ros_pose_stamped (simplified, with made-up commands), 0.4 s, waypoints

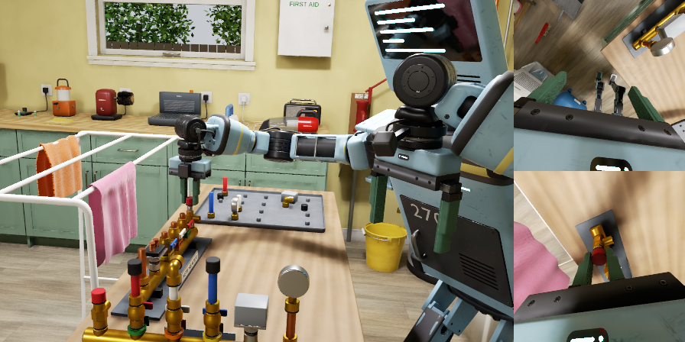R 518 -547 144, 1 0 -100, -66 75 -1, 24. L 487 210 323, 0 0 -100, 0 -100 0, 110. Base. Camera 984 629 556, -49 -84 -25, -87 50 4
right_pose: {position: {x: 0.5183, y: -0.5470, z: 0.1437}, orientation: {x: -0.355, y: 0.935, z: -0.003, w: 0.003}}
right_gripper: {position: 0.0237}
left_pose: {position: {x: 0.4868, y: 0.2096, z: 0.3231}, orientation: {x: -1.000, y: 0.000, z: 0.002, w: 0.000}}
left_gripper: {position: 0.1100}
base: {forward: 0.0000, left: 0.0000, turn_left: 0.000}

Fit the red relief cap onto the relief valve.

right_pose: {position: {x: 0.5186, y: -0.5469, z: 0.1268}, orientation: {x: -0.355, y: 0.935, z: -0.002, w: 0.003}}
right_gripper: {position: 0.0121}
left_pose: {position: {x: 0.4869, y: 0.2095, z: 0.3231}, orientation: {x: -1.000, y: 0.000, z: 0.002, w: 0.000}}
base: {forward: -0.0001, left: -0.0001, turn_left: 0.000}
